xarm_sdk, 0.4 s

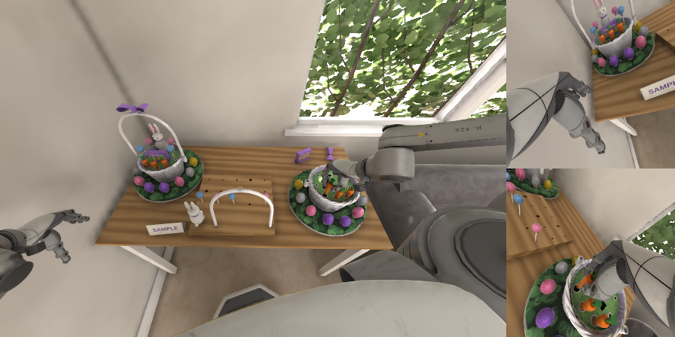R 401 -409 194, -1 0 -100, 99 17 -1, 15, tips 16 34 134, 26 65 136, 7 66 135, -11 45 62. L 465 441 185, 0 0 -100, -100 0 0, 104, tips 9 10 133, 25 -112 135, 6 -113 135, -11 -113 131. Base. Head -17 49. Camera 128 -23 719, 63 -19 -75, -29 -96 0
right.set_servo_cartesian([401.3, -409.3, 193.6, -179.7, 0.0, 99.8])
right.set_gripper_position(124)
right.move_thumb(15.8, 33.8, 134.1)
right.move_index(26.3, 64.7, 135.9)
right.move_middle(6.9, 65.6, 135.3)
right.move_ring(-10.6, 45.2, 61.7)
left.set_servo_cartesian([464.8, 440.8, 184.9, -179.8, 0.1, -89.9])
left.set_gripper_position(850)
left.move_thumb(8.8, 9.9, 133.1)
left.move_index(24.9, -112.5, 134.8)
left.move_middle(6.5, -112.6, 135.3)
left.move_ring(-11.4, -113.2, 131.3)
base.move(0.0, 0.0, 0.0)
head.move(-17.1, 48.8)

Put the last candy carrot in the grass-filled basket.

right.set_servo_cartesian([400.8, -409.2, 174.7, -179.0, 0.2, 99.9])
right.set_gripper_position(4)
right.move_thumb(15.8, 41.1, 132.2)
right.move_index(25.4, 60.3, 134.7)
right.move_middle(6.5, 62.9, 134.0)
right.move_ring(-10.6, 45.3, 61.6)
left.set_servo_cartesian([464.5, 440.8, 185.1, -179.8, 0.1, -89.9])
head.move(-16.9, 48.8)
